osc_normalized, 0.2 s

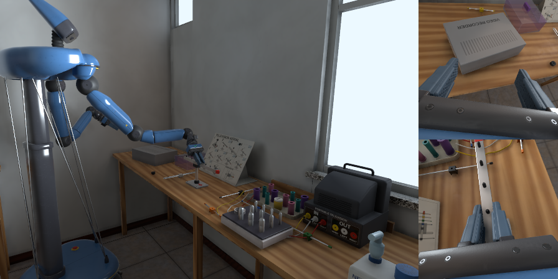R 527 -644 153, -19 -71 -68, -97 26 0, 17. L 503 215 284, 67 -46 -57, -57 -82 0, 94. Base. Camera -625 -1665 578, 76 63 -18, 64 -77 1

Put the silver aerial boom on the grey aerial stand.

[-0.004, 0.000, -0.031, 0.000, 0.000, 0.000, 1.00, 0.000, 0.000, 0.000, 0.000, 0.000, 0.000, -1.00, 0.000, 0.000, 0.000]
